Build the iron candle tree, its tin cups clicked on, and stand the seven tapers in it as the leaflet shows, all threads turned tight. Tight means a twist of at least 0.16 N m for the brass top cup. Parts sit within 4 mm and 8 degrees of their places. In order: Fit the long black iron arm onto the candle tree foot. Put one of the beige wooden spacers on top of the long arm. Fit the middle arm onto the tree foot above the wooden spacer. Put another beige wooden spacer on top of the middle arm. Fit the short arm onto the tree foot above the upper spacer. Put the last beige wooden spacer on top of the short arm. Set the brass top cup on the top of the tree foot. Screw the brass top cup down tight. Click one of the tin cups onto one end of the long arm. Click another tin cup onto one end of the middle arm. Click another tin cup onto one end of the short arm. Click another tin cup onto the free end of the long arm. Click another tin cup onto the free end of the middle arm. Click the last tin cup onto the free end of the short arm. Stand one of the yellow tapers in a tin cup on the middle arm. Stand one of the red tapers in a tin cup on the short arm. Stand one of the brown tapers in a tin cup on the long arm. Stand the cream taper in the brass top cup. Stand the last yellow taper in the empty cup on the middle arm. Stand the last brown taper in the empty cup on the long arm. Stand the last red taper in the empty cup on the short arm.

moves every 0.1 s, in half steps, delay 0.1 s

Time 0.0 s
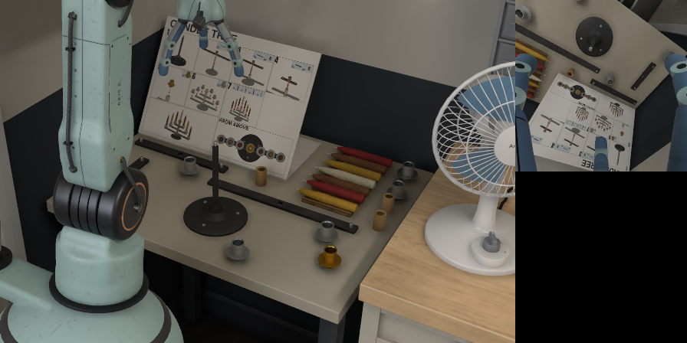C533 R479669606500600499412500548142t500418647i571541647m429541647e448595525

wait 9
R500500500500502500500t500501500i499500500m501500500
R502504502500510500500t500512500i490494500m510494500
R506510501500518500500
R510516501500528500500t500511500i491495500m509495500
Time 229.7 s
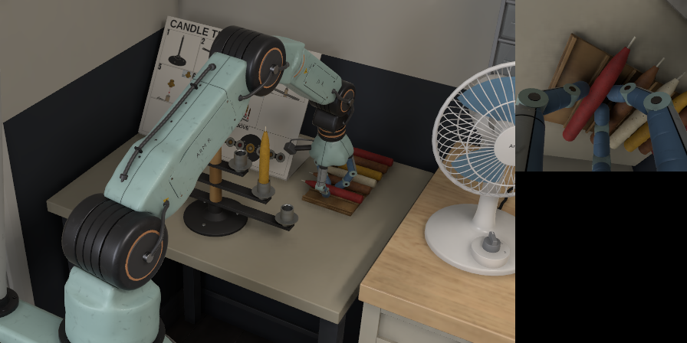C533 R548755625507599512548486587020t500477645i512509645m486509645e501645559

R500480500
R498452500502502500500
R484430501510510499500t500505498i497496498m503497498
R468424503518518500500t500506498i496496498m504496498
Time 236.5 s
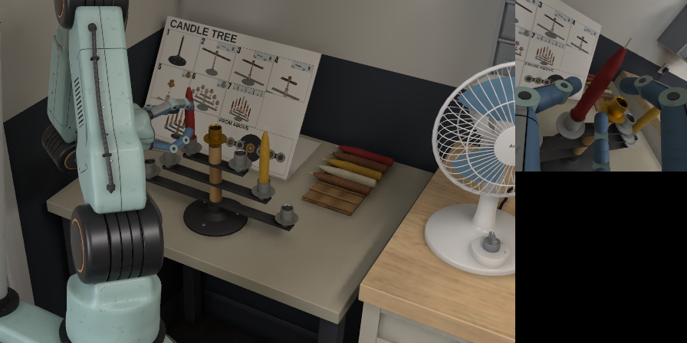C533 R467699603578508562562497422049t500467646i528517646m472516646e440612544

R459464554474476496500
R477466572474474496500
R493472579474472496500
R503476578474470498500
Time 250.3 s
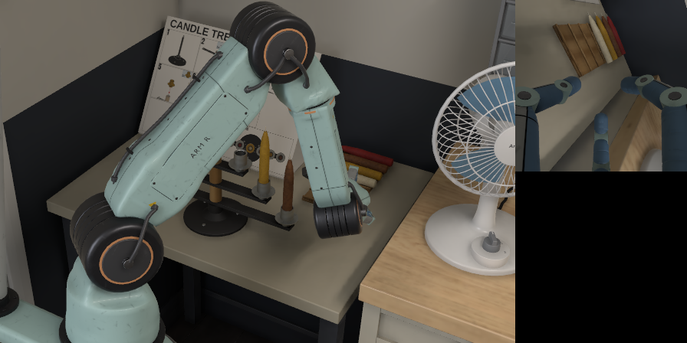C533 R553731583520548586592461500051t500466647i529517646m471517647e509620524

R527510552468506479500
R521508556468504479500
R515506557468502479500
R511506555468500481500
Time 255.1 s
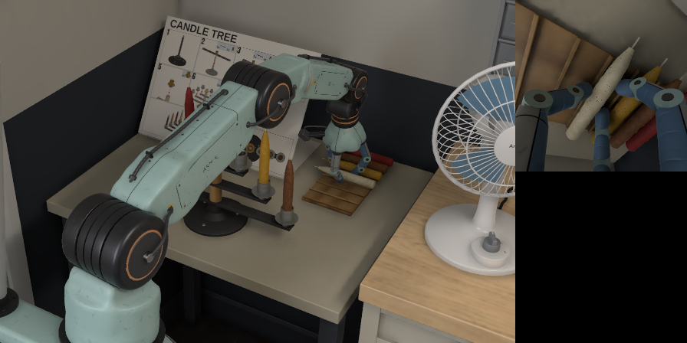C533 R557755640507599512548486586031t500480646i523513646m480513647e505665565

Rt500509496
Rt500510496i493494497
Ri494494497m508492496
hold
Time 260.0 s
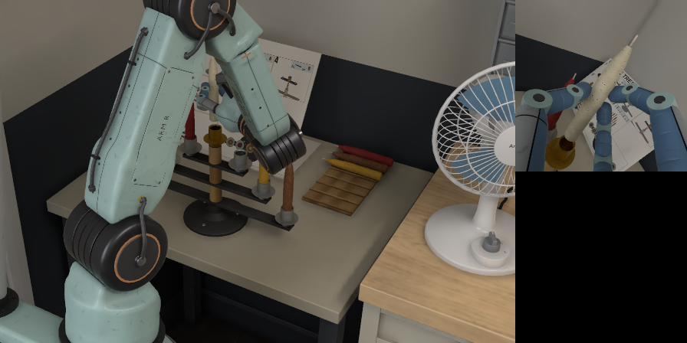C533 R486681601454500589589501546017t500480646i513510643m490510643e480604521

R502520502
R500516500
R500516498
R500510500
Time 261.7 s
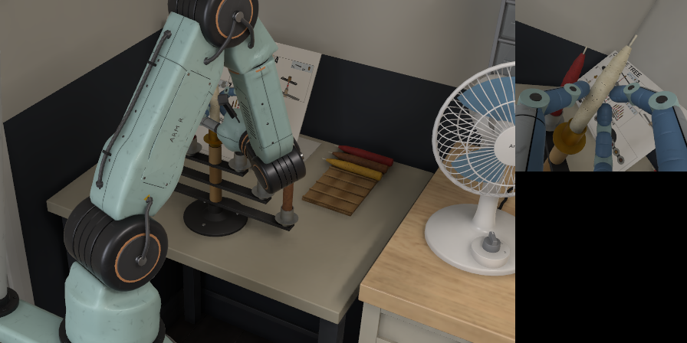C533 R486691601454500589589502546023t500476646i515511643m488511644e488610528

Rt500497500i507502502m490502502
R502500496t500495500i508503501m491503501
R512500479t500495500i506503501m493503501
R520494460498502498500
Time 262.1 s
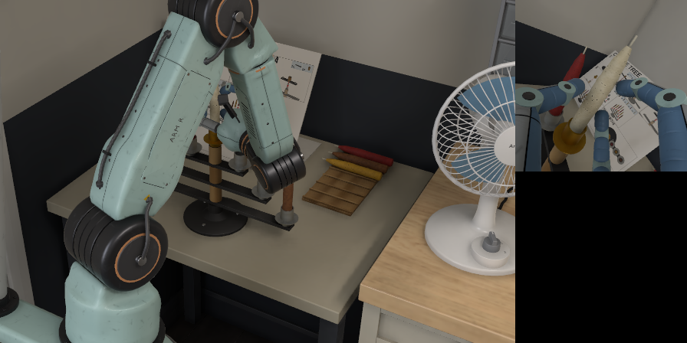C533 R486691601454500589589502546041t500470646i524514645m476515646e488610528

R518468458489508493500i503501501
R513444467481514488500
R516444476478518482500
R528456481480520480500
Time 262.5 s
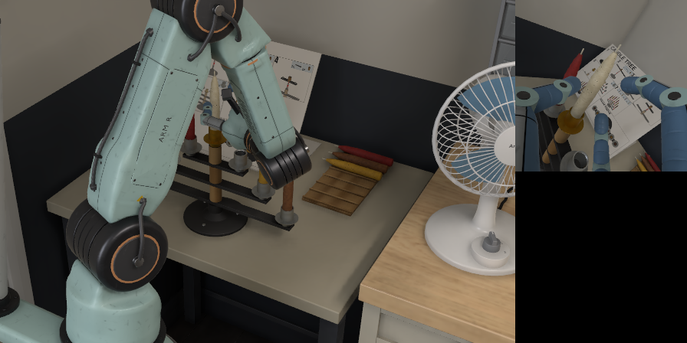C533 R490685593459509591591501541051t500466646i529517646m471517646e479602517

R543472486484522479500
R551482489486524479500
R558488493486524477500
R562492496486526477500
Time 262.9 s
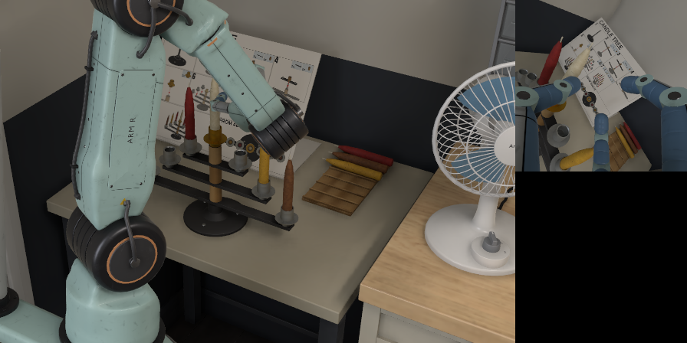C533 R498679590474524594596492528051t500466646i529517647m471517646e462596505

R566498498488526477500
R568504498488524477500
R570508497486524477500
R570512497484524477500
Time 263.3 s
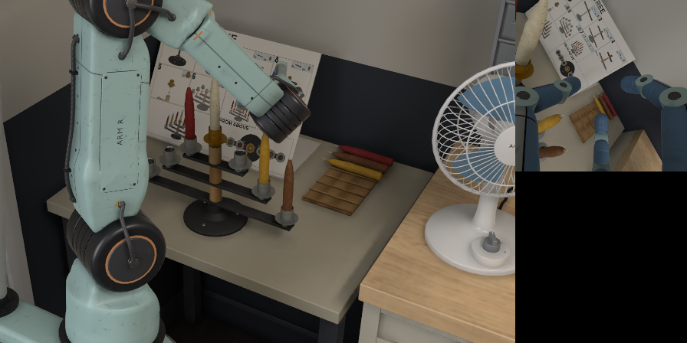C533 R514678589500538593596476510052t500466646i529517647m471517646e457595502

R570516499482524478500
R570520497482524478500
R570524495480524480500
R570528493478522480500
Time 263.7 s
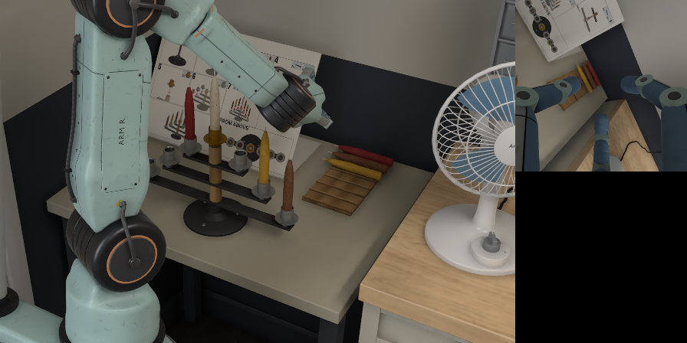C533 R530682588522547585592460498052t500466646i529517647m471517646e458595503

R566530492478518480500
R560530492478516484500
R546526494481514488500
R529518493485510491500
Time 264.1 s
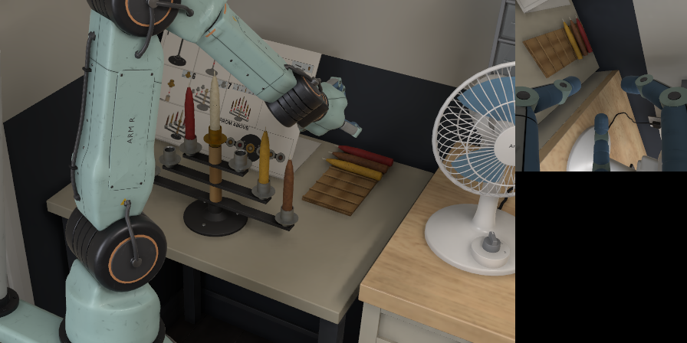C533 R545688586540556573585447493052t500466646i529517647m471517646e464596506

R514510497
hold
R502500500
hold
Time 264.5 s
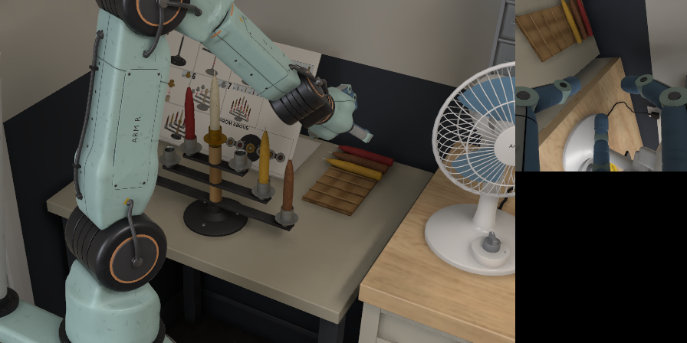C533 R550691585546559567582444494052t500466646i529517647m471517646e466597508

hold
B501500501
B504501510
B510503527
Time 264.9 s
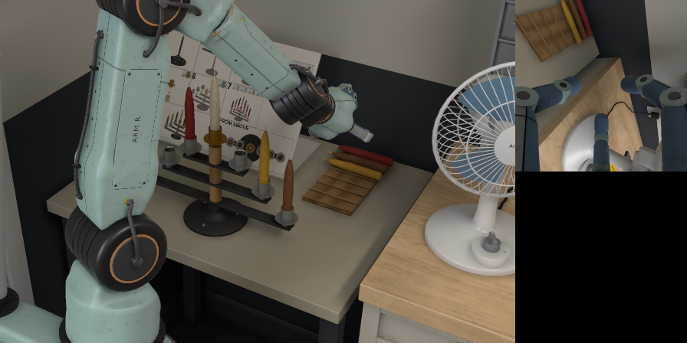C533 R550691585545559567582444493052t500466646i529517647m471517646e466597508

B516505544
R500502504 B520506556
B522507560
B521506557
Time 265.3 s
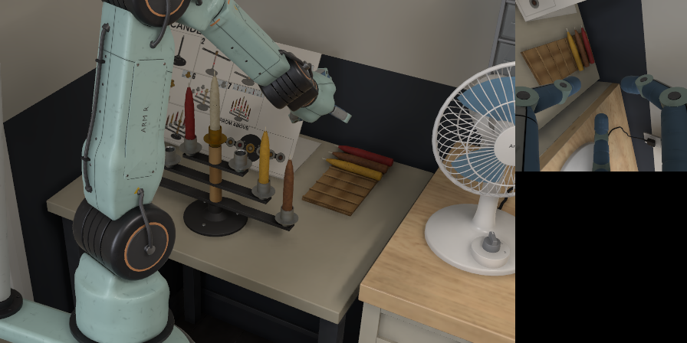C533 R538691605536559573582444505052t500466646i529517647m471517646e466597515

B516505544
B510503528
B505501512
B512501507
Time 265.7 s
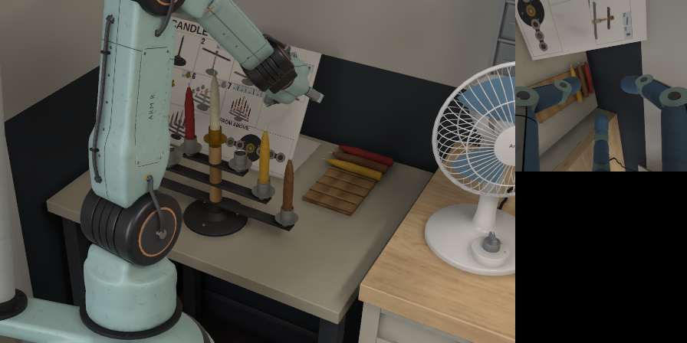C533 R526691620527559576581444515052t500466646i529517647m471517646e464597523

B526502514
B540503523
B544503526
B539503522
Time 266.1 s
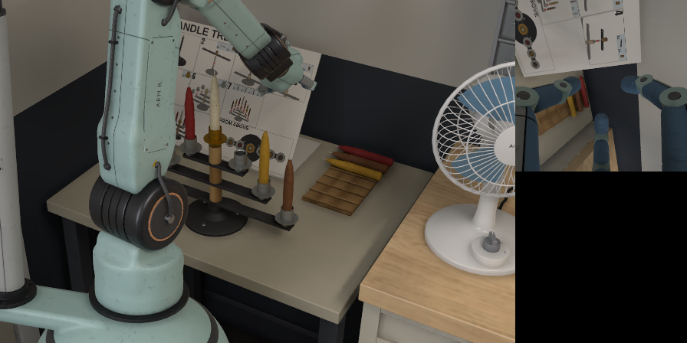C533 R522691636523559578580444519052t500466646i529517647m471517646e466597534

B525502515
hold
hold
hold
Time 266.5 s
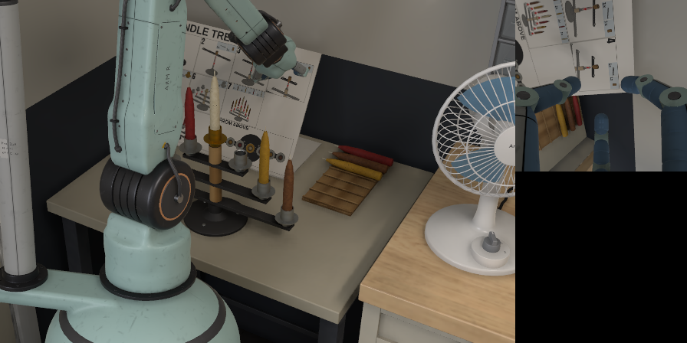C533 R519691647520559578580444522052t500466646i529517647m471517646e466597546

hold
hold
hold
hold
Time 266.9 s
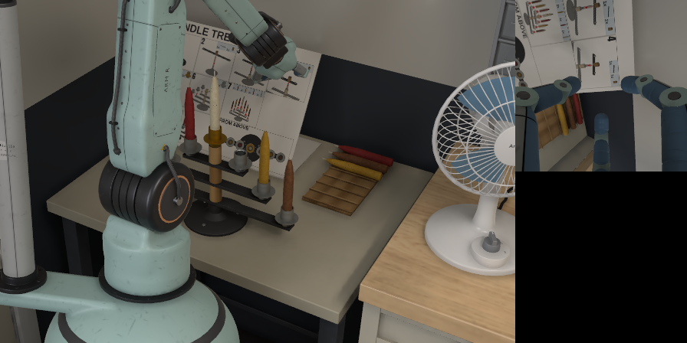C533 R519691646520559578580444522052t500466646i529517647m471517646e466597545

hold
hold
R512514499493502495500
R526528498487504487500
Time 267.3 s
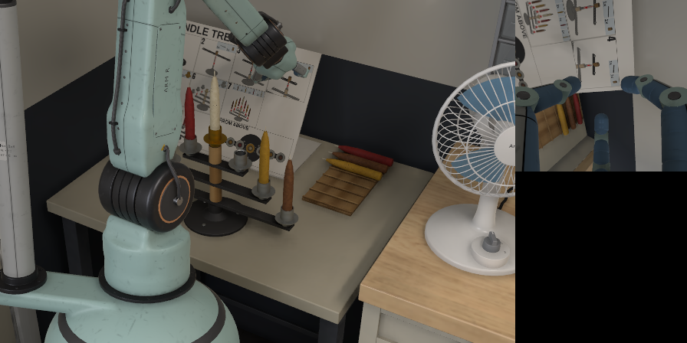C533 R519691646520559578579443522052t500466646i529517647m471517646e466597545

R538540498480506482500
R544548498474506480500
R548550496472504481500
R552552493470504483500
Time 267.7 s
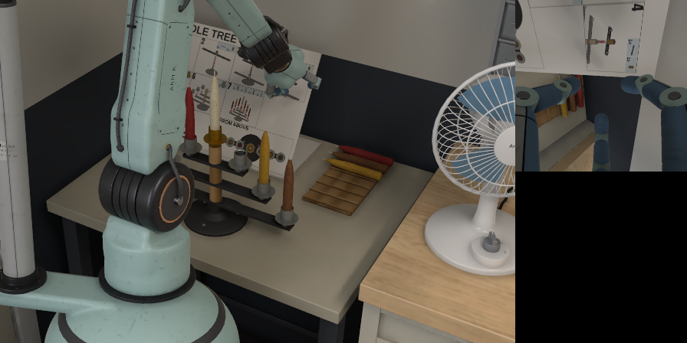C533 R528701645531567567572437529052t500466646i529517647m471517646e470598551

R552550495468502485500
R554548495467500487500
R548540496469500493500
R538534496474498496500
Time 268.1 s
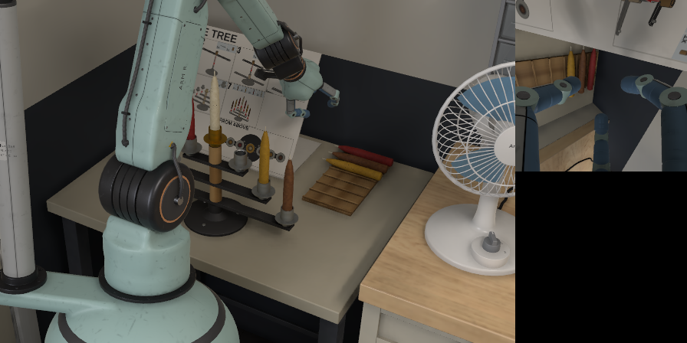C533 R540713643540578549566439544052t500466646i529517647m471517646e477603560

R534530499478494500500
R540536500474490502500
R542544502470488505500
R543548508469486507500
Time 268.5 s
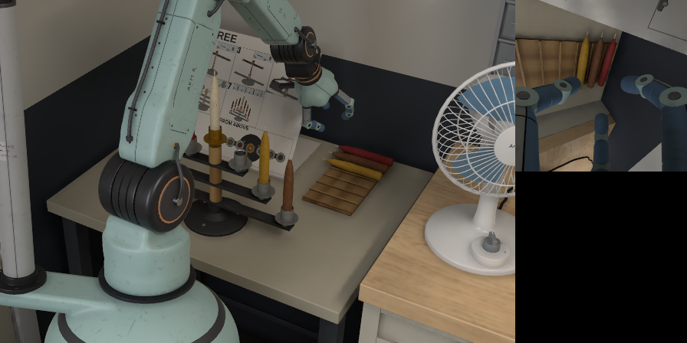C533 R548721643537586535563449558052t500466646i529517647m471517646e483608568

R539546510473482511500
R533546513475480514500
R530546515477480516500
R528544515482478518500
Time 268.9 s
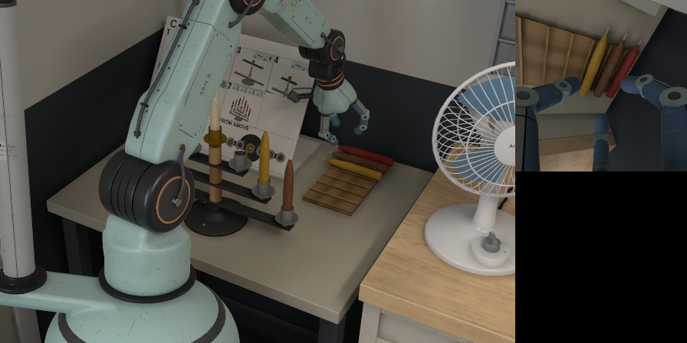C533 R555731645524595521558469575052t500466646i529517647m471517646e493618577

R524540516486478519500
R517532512490482517500
R513522509493488511500
R504512504497494506500
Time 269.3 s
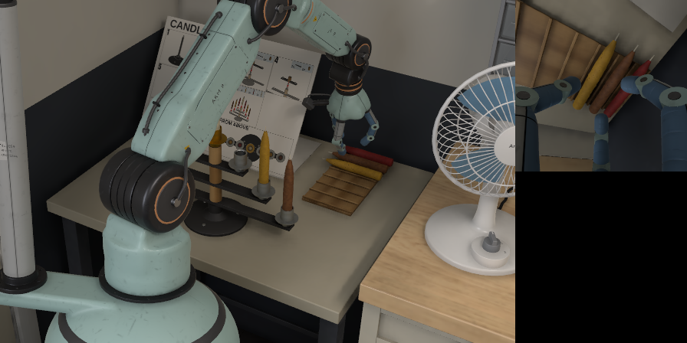C533 R560739648509599513550484585052t500466646i529517647m471517646e503630584

R500504502500498502500
R500500500
hold
hold
hold
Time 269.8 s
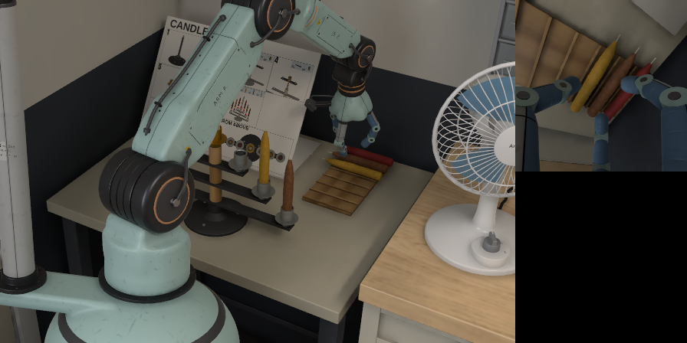C533 R560740648507599513548486586052t500466646i529517647m471517646e505632585

R500500498
R502500498
hold
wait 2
R502524498
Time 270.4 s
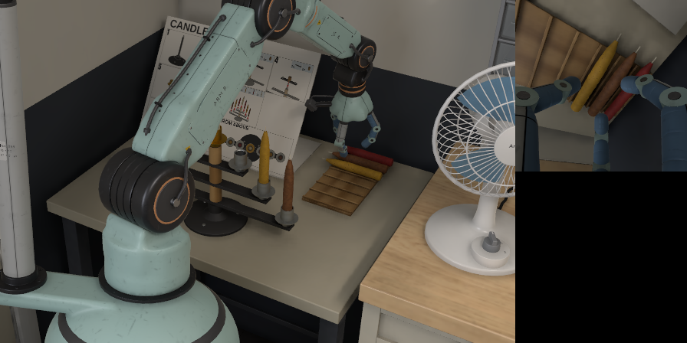C533 R560740648507599513548486586052t500466646i529517647m471517646e505632585

R504548498
R506558499
R504554500
R502546500
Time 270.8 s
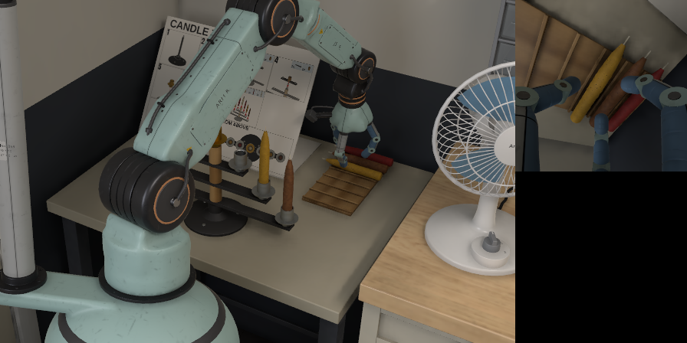C533 R561749647507599512548486586052t500466646i529517647m471517646e507636587

R500532500
R500518500
Rt500503501i495498500m504497500
hold
